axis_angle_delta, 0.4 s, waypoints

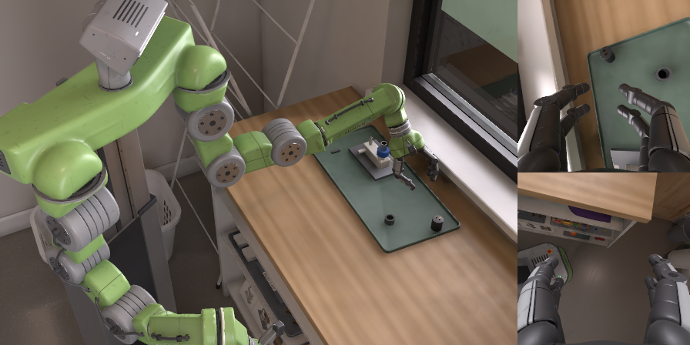R 490 -134 138, 26 34 -90, 93 -34 14, 126, tips 18 -74 147, 18 74 147, -18 74 147, -18 -74 147. L 475 618 105, 49 -3 -87, -67 -65 -36, 42, tips 18 29 146, 18 -29 147, -18 -29 147, -18 29 146. Base. Camera 918 -756 1391, -44 60 -67, 83 56 -4

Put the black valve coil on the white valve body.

right position: 0.0 0.0 0.0; rotation: 0.55 -0.84 -0.06 0.1
left position: 6.1 -3.6 -1.6; rotation: -0.56 -0.31 0.76 35.7; gripper: 4.2; thumb: 0.0 0.1 0.1; index: 0.0 0.0 0.0; middle: 0.0 0.0 0.0; ring: 0.0 0.1 0.0
base: 0.0 0.0 0.0
